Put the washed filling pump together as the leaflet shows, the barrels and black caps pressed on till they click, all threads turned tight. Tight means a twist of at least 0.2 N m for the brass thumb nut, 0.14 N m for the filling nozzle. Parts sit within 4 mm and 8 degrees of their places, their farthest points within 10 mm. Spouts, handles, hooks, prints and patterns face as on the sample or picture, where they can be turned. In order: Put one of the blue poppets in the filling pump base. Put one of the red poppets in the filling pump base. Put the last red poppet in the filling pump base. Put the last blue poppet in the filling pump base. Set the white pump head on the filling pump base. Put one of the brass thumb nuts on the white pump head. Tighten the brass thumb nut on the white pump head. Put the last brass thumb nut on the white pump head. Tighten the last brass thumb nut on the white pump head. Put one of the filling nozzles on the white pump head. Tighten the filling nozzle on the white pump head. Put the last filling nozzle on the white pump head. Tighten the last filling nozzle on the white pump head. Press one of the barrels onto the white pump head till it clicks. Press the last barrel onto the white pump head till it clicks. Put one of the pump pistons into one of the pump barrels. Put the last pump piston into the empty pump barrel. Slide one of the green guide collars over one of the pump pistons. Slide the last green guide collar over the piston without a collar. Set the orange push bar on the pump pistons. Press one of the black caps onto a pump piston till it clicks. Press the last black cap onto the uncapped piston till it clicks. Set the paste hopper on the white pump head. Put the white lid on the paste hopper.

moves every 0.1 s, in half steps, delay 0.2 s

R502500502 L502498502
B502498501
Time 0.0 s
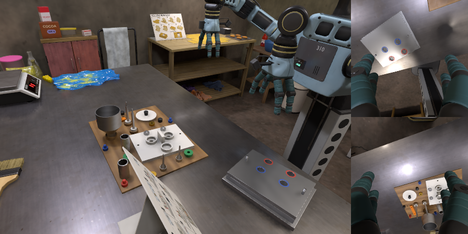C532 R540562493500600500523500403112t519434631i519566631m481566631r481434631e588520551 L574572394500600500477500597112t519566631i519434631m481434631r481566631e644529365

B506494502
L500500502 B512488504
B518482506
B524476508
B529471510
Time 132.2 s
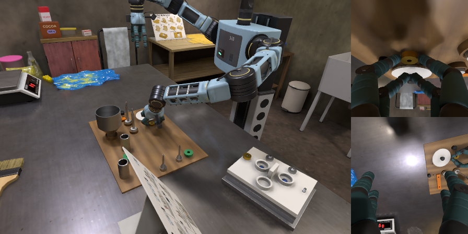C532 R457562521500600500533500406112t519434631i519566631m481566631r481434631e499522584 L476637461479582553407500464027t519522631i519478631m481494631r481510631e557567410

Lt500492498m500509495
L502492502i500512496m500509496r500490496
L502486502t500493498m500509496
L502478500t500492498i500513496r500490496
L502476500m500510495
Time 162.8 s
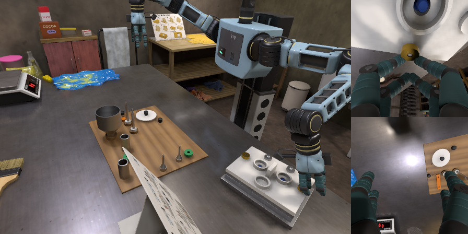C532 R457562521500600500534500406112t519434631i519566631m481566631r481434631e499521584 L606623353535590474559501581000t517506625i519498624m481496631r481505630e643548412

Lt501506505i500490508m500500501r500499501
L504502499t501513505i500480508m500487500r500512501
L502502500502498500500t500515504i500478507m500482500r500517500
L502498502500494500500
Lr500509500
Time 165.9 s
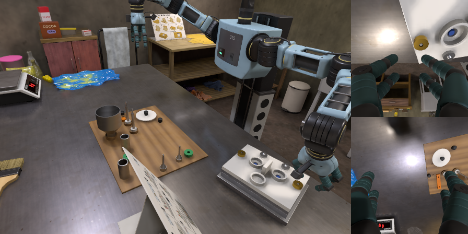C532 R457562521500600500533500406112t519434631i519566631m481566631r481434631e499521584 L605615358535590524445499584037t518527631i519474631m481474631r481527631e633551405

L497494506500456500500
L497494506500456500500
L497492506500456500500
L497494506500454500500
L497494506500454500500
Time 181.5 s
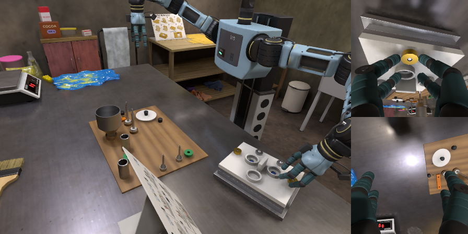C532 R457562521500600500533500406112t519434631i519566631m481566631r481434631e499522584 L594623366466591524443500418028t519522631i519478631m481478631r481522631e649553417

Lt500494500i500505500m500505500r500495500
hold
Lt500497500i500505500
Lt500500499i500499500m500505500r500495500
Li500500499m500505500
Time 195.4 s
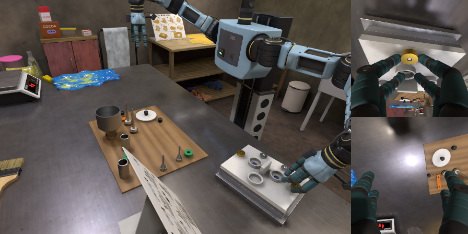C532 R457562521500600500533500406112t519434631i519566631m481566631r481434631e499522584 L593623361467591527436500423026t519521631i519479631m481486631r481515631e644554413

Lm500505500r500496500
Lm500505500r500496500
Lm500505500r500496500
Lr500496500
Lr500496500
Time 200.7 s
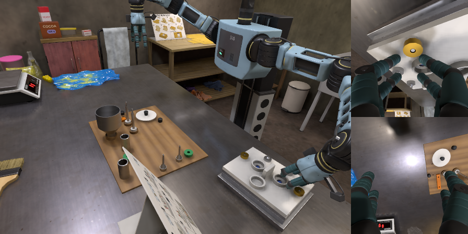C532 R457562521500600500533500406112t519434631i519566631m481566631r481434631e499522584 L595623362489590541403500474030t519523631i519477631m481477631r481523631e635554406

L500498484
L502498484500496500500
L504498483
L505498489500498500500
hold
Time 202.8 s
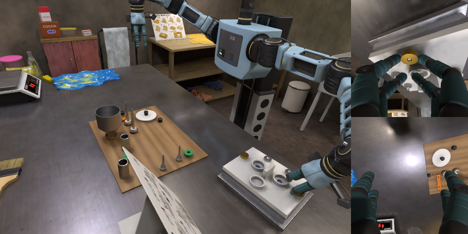C532 R457562521500600500533500406112t519434631i519566631m481566631r481434631e499522584 L595623357488591540404500471027t519521631i519478631m481490631r481510631e632555404

Lt500493498i500510497m500508496r500491496
Lt500480492i500529487m500525484r500475484
Lt500471485i500543473m500537469r500462469
L502498502500502500500t500469482i500545468m500539464r500460464
L502498502500508500500t500470483m500539465r500461465
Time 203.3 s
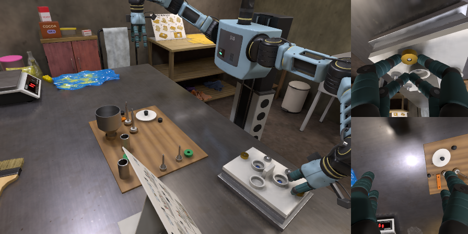C532 R457562521500600500533500406112t519434631i519566631m481566631r481434631e499522584 L595623357488591540404500471021t519518630i519481631m481495630r481505630e632555404

L503498504500516500500m500538466
L505496503500522500500t500471484
L505496503500526500500
L504498501500526500500
L504498501500526500500
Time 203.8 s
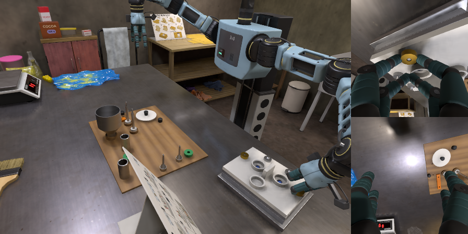C532 R457562521500600500533500406112t519434631i519566631m481566631r481434631e499522584 L596623357493591542401500485020t520517630i519481631m481496630r481505630e630555403

L502498502500500500500
L500498502
hold
hold
hold
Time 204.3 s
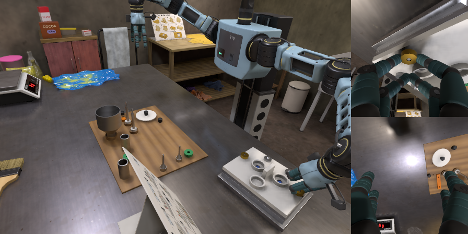C532 R457562521500600500533500406112t519434631i519566631m481566631r481434631e499522584 L596623357494590542401500486020t520517629i519481631m481496630r481505630e629555403

Lt499473486i501544470m500537468r500462467
L502498502500498500500t499486494i500524489m500521487r500479487
L502498502500496500500t500501500i500499500m500499500r500501500
Lt500502500i500498500m500498500r500502500
Lt500503500i500496500m500496500r500504500
Lt500511500i500489499m500482500r500518500
L501498504t499516501i500487500m500479501r500521501
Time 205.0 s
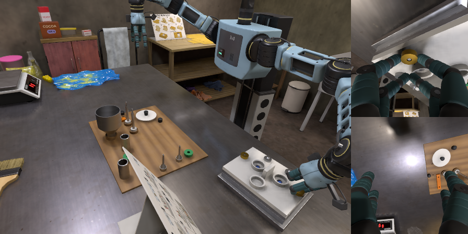C532 R457562521500600500533500406112t519434631i519566631m481566631r481434631e499522584 L596623357493590542401500484026t520520630i519478631m481493630r481507631e629555403

Lt499511501i500494500r500518500
Lt499501501i500499500m500490500r500510500
L500494502t499496501i500505500m500498500r500502500
L500476502498494500500t500495500
L497454505498488500500t500499500i500501500
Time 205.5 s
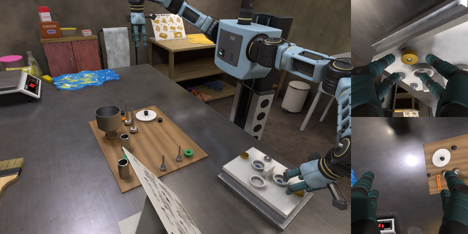C532 R457562521500600500533500406112t519434631i519566631m481566631r481434631e499522584 L596623357493590542401500484047t519532631i519469631m481472631r481528631e629555403

L484440512500476500500t500494499i500509498m500510498r500490498
L466436521500466500500t500499500i500501500m500501500r500499500
L447446529500460502500t500494499i500509498m500507498r500492498
L434458535500456502500t500500501i500497501m500496501r500504501
L423472541502456502500m500496501e517504510
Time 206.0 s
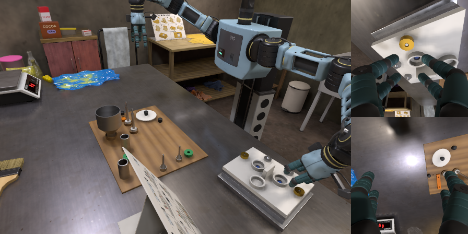C532 R457562521500600500533500406112t519434631i519566631m481566631r481434631e499522584 L592613359487591540405500469035t519527631i519476630m481477630r481523631e635553406

L415484544502454502500t500502500r500505501
L405492547500456502500
L400500552500454502500
L396504554500454502500
L392508555500454502500
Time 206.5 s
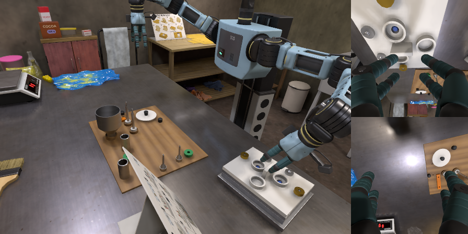C532 R457562521500600500533500406112t519434631i519566631m481566631r481434631e499522584 L573608368474591533421500439037t519527631i519473631m481474631r481526631e638553408

L392510555500456502500
L392512555500456502500
L392512555500456502500
L392512555500454502500
L392510555500454502500
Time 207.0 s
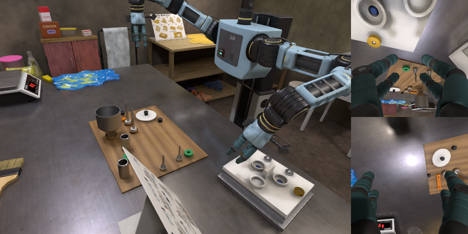C532 R457562521500600500533500406112t519434631i519566631m481566631r481434631e499522584 L546611380464591521450500414038t519527631i519473631m481474631r481527631e634552405

L392510555500454502500
L393510557500456502500
L392512555500456502500
L394514555498456502500
L400516552498456502500
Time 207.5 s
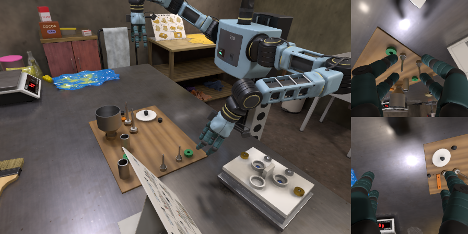C532 R457562521500600500533500406112t519434631i519566631m481566631r481434631e499522584 L525613391459591509479500402038t519527631i519473631m481474631r481527631e620554399

L419520543498460502500
L440520532500468502500
L466516519500480502500
hold
hold
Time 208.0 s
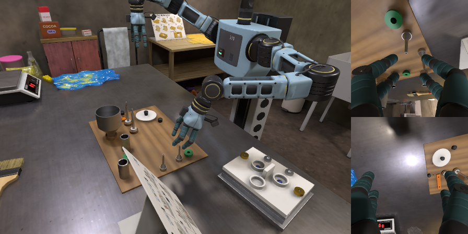C532 R457562521500600500533500406112t519434631i519566631m481566631r481434631e499522584 L506617400458591496509500400038t519527631i519473631m481474631r481527631e605558396

hold
hold
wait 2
L502516502
L502534502
L502548502e488502498
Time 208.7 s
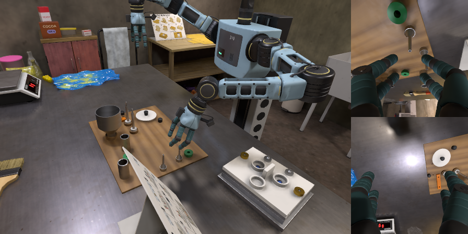C532 R457562521500600500533500406112t519434631i519566631m481566631r481434631e499522584 L505618400457590495511500401038t519527631i519473631m481474631r481527631e604558396

L502552500
L502554500
L502556502500500498500
L502554502
L503548504
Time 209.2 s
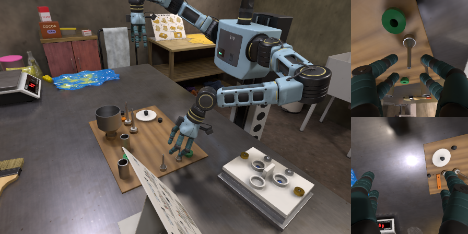C532 R457562521500600500533500406112t519434631i519566631m481566631r481434631e499522584 L505629400457590495511500401038t519527631i519473631m481474631r481527631e602560396

L502532502
hold
hold
Lt500496500i500505500m500505500r500495500
hold
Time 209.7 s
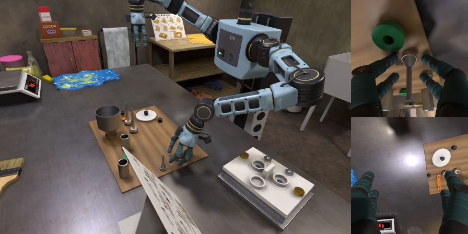C532 R457562521500600500533500406112t519434631i519566631m481566631r481434631e499522584 L505637400458591495511500401038t519527631i519473631m481474631r481527631e600561396

Lt500496500i500505500m500505500r500495500
Lt500496500i500505500m500505500r500495500
Lt500496500i500505500m500505500r500495500
Lt500496500i500505500m500505500r500495500
Lt500496500i500505500m500505500r500495500
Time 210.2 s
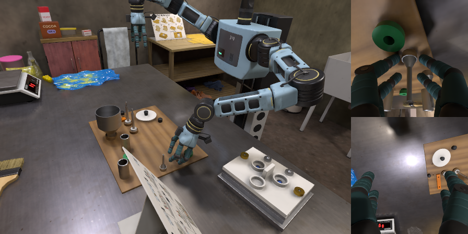C532 R457562521500600500533500406112t519434631i519566631m481566631r481434631e499522584 L505637400458591495511500401027t519521631i519478631m481480631r481520631e600561396

Lt500496500i500506500m500505500r500495500
Lt500501500i500501500m500505500r500495500
Lm500505500r500495500
Lm500505500r500495500
Lm500505500r500495500
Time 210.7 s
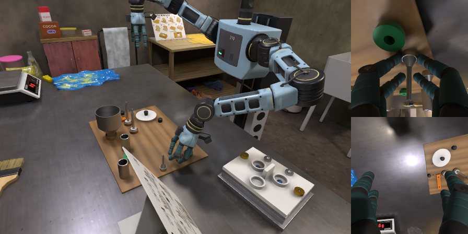C532 R457562521500600500533500406112t519434631i519566631m481566631r481434631e499522584 L505637400458591495511500401023t519519631i519480632m481487631r481513631e600561396

Lm500505500r500495500
Lm500505500r500495500
Lt500497499i500507498m500504498r500495498
Lt500491497i500516494m500512493r500487493
Lt500485495i500524490m500520488r500480488
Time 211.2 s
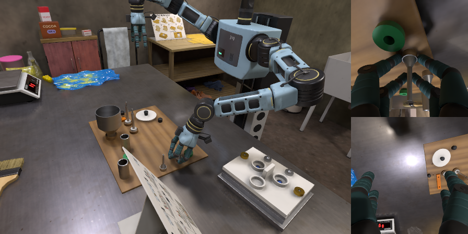C532 R457562521500600500533500406112t519434631i519566631m481566631r481434631e499522584 L505637400458591495511500401024t519520631i519480632m481493631r481507632e600561396

Lt500489496i500517493m500514492r500486492
Lt500494498i500510496m500508496r500492496
L502492502
L502486502
L500478502
L501474504
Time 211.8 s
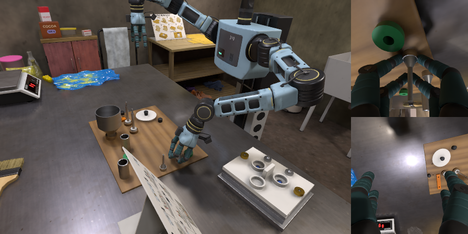C532 R457562521500600500533500406112t519434631i519566631m481566631r481434631e499522584 L505636400458591495511500401020t519519630i519483631m481494630r481506630e601561396

L501480504
L500488502
hold
hold
hold
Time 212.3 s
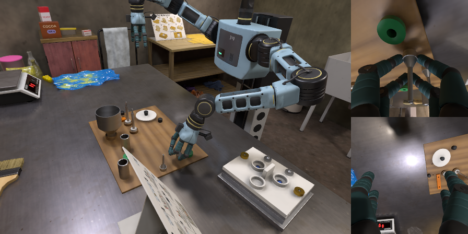C532 R457562521500600500533500406112t519434631i519566631m481566631r481434631e499522584 L505633400458591495511500401020t519519630i519483631m481494630r481506630e601560396

L506484503500510500500
L510472503500520500500
L525462503500530500500
L536460501500538500500
L550462499500542500500
L558466498500544500500t500492498i500513496m500511495r500490495
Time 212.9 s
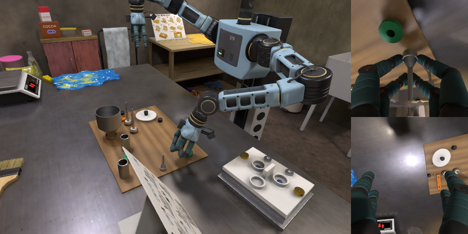C532 R457562521500600500533500406112t519434631i519566631m481566631r481434631e499522584 L509628400458591502495500400020t519519630i519483631m481494630r481506630e606559396

L564472497500544500500t500490497i500515494m500513493r500487493
L568476497500544500500t500489496i500518493m500515492r500485492
L572480496500544500500t500487495i500520491m500517490r500483490
L576482496500544498500t500486495i500522491m500519489r500481489
L578484495500544498500t500486494i500524489m500520488r500480488
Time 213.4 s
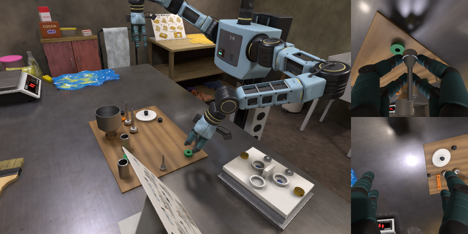C532 R457562521500600500533500406112t519434631i519566631m481566631r481434631e499522584 L523622399461591515462499407019t519518630i519483631m481494630r481505630e619555398

L580484495500544498500
L580486495500544500500
L582486495500544500500e543496520
L582486495500544500500e539500521
L582486495500544498500
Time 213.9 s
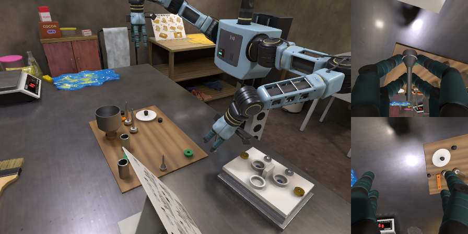C532 R457562521500600500533500406112t519434631i519566631m481566631r481434631e499522584 L542618398469591528431499428019t519518630i519483631m481495630r481505630e630552403

L582486495500544498500
L584486493500544498500
L584486493500544498500
L584488493500544498500
L582488493500544498500
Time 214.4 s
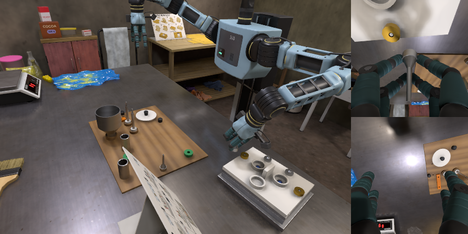C532 R457562521500600500533500406112t519434631i519566631m481566631r481434631e499522584 L559616396479591536413498452019t519518630i519483631m481495630r481505630e639551409

L582490493500544498500
L580490491500546498500e518500516
L578494491500546498500e518504516
L574498492500544498500e514502512
L568504493500542498500
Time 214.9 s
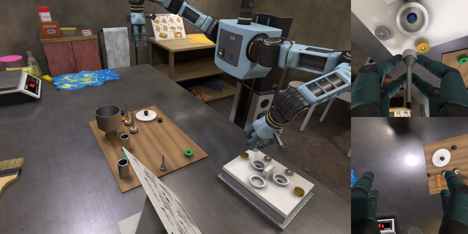C532 R457562521500600500534500406112t519434631i519566631m481566631r481434631e499522584 L578614394493591541401498487019t519518630i519483631m481495630r481505630e644551413

L552512497500538498500
L536518497500530498500
L518512500500520498500t500489497i500520492m500517491r500483491
L508506501t500494498i500513495m500510495r500490495
Lt500495499i500511496m500508496r500493496
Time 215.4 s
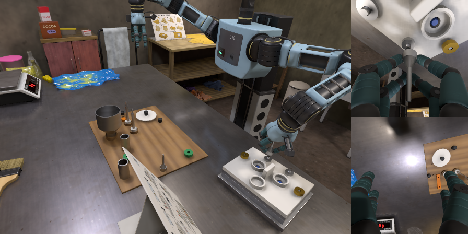C532 R457562521500600500533500406112t519434631i519566631m481566631r481434631e499521584 L587616393504591541401499511019t519518630i519483631m481495630r481505630e646550414

hold
Lr500492496
Li500510497
L500502502
L500508502
L501512504498500500500
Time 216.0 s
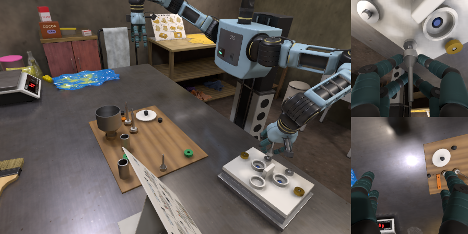C532 R457562521500600500533500406112t519434631i519566631m481566631r481434631e499521584 L588617393505591541401500512020t519519630i519483631m481494630r481506630e646550414

L503512504
L503512504
L502512502
L500512502
L500512502
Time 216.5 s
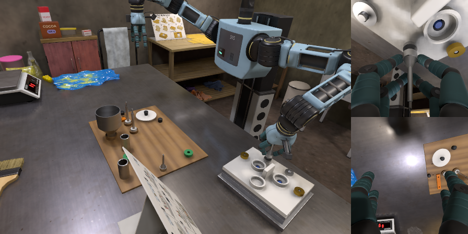C532 R457562521500600500533500406112t519434631i519566631m481566631r481434631e499521584 L588620393504591541401500512020t519519630i519483631m481494630r481506630e645550414

L500510502
L500498502t500492497i500513495m500510495r500489495
Lt500491497i500514495m500512494r500488494
hold
hold
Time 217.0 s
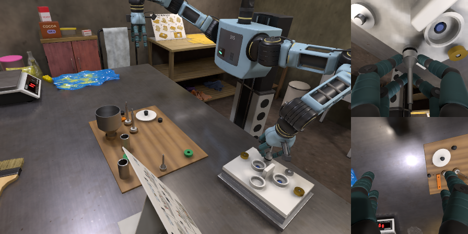C532 R457562521500600500533500406112t519434631i519566631m481566631r481434631e499521584 L587621393504591540401500512019t519518630i519483631m481494630r481506630e645550414

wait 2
L500498502t500493498i500511496m500509496r500491496
L500496502t500497500i500504499m500504499r500496499
Lt500501500i500499500m500499500r500501500
Lt500503500i500497500m500497500r500503500
Lt500504500i500496500m500496500r500504500
hold
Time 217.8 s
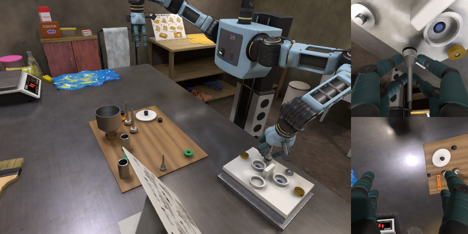C532 R457562521500600500533500406112t519434631i519566631m481566631r481434631e499521584 L587620393504591541401500512023t519520631i519480631m481493630r481508630e645550414

Lt500500499i500499500m500492500r500508500
Lt500498500m500490500r500510500
L502498502498508500500i500501500m500491501r500509501
L503498504496518501500t500499501m500494501
L505500503496528501500t500500501
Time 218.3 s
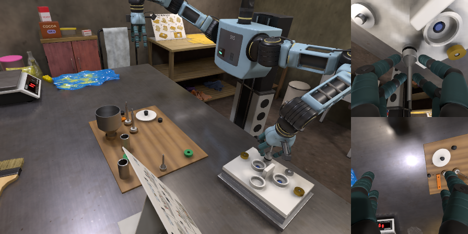C532 R457562521500600500533500406112t519434631i519566631m481566631r481434631e499521584 L587620393504591541401500512027t519521630i519478631m481484630r481516630e645550414

L505500503496534501500m500498500r500502500
L504500501494538501500
L504500501494540501500
L504500501494540503500
L506500503496540503500
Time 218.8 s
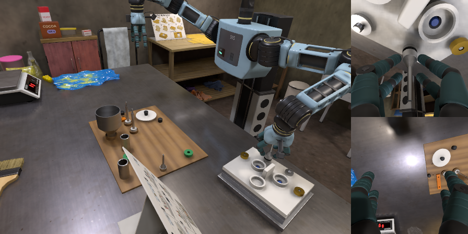C532 R457562521500600500533500406112t519434631i519566631m481566631r481434631e499521584 L588621393513593535406500535026t519521631i519479631m481479631r481521631e644549413

L506500501496534503500
L506500501496528501500e498504498
L508498497
L516498496498508500500
L530498500
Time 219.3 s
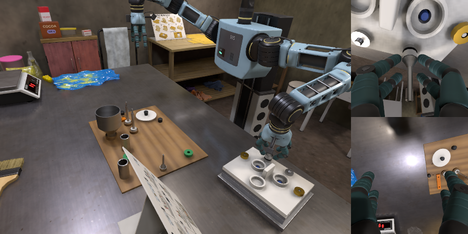C532 R457562521500600500533500406112t519434631i519566631m481566631r481434631e499522584 L589621393520594528419500558026t519521631i519479631m481479631r481521631e643549412

L538500513t500499499
L507500533t500496499
L468500545t500493498
L456500520
L468500486t500499500
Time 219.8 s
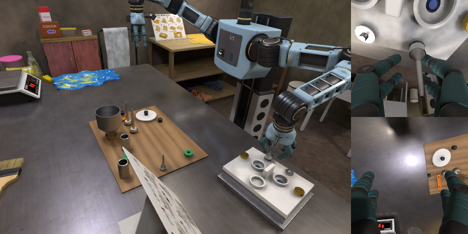C532 R458561521500600500533500406112t519434631i519566631m481566631r481434631e499522584 L591621396521594527420500560027t519521631i519479631m481479631r481521631e646548415

L472500470
L467498468t500501501
L497500460t500501500i500508498e484512486
L535498457i500511497e507506505
L546498484i500507498
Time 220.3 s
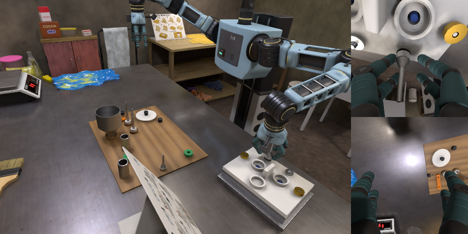C532 R457562521500600500534500406112t519434631i519566631m481566631r481434631e499522584 L585621391521594528420500560031t519521631i519474632m481479631r481521631e640550409

L535498521i500501500
L531498538
L538500539t499496500
L510500543
L470500546t499492499
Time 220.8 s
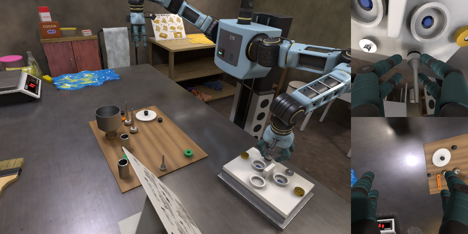C532 R457562521500600500533500406112t519434631i519566631m481566631r481434631e499521584 L591621392520594527420500560031t519527632i519480631m481479631r481521631e646548415

L456500520
L466500484t500500499
L469498468t500501500
L465498466
L497500462t500501500i500509498e486512488
